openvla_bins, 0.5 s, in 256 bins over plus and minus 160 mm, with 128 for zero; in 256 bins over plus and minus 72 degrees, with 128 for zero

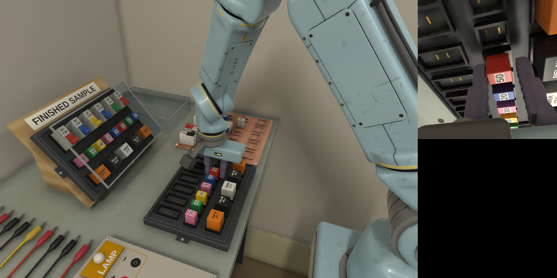R 4 75 689, -2 83 56, 94 21 -28, 27. Base. Camera 1351, 1 -82 -57

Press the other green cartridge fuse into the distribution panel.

127 122 125 128 128 128 91 128 128 128
